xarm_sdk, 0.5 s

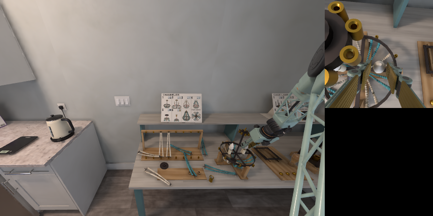R 760 -516 202, 43 -4 -90, -8 -100 0, 42. Base. Camera 72 209 881, 91 -1 -42, -1 -100 0
arm.set_servo_cartesian([760.0, -515.8, 202.1, 179.8, -25.7, -4.7])
arm.set_gripper_position(205)
base.move(0.0, 0.0, 0.0)

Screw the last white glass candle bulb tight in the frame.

arm.set_servo_cartesian([762.5, -519.6, 202.2, 179.7, -25.9, 28.3])
